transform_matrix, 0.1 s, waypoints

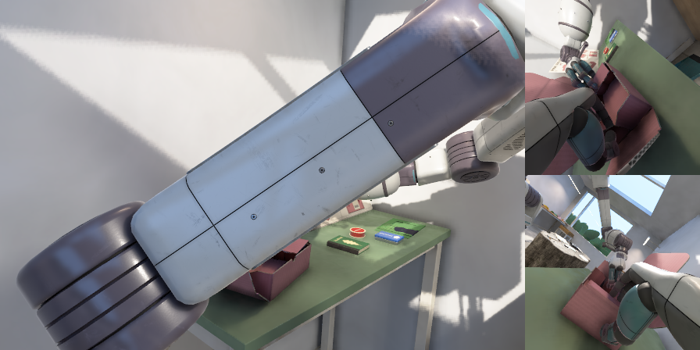R 637 -105 860, -3 54 -84, -26 81 53, 61, tips 22 18 153, 30 99 155, 6 99 155. L 600 82 838, 42 9 -90, -25 97 -2, 0, tips 24 -47 132, 28 -65 136, 9 -56 79. Base. Camera -67 669 1267, 69 -69 -21, -70 -71 3
right matrix: -0.964 -0.263 -0.032 0.637 -0.238 0.806 0.542 -0.105 -0.117 0.530 -0.840 0.860; gripper: 0.061; thumb: 0.022 0.018 0.153; index: 0.030 0.099 0.155; middle: 0.006 0.099 0.155
left matrix: -0.871 -0.250 0.424 0.600 -0.235 0.968 0.088 0.082 -0.432 -0.023 -0.901 0.838; gripper: 0.000; thumb: 0.024 -0.047 0.132; index: 0.028 -0.065 0.136; middle: 0.009 -0.056 0.079
base: 0.000 0.000 0.000

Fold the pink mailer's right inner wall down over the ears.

right matrix: -0.964 -0.266 -0.004 0.639 -0.235 0.845 0.480 -0.104 -0.124 0.464 -0.877 0.856; gripper: 0.056; thumb: 0.021 0.022 0.153; index: 0.030 0.097 0.155; middle: 0.006 0.098 0.155
left matrix: -0.878 -0.245 0.411 0.600 -0.230 0.969 0.086 0.082 -0.420 -0.019 -0.907 0.834; thumb: 0.027 -0.066 0.121; index: 0.033 -0.044 0.121; middle: 0.009 -0.056 0.078
base: 0.000 0.000 -0.001
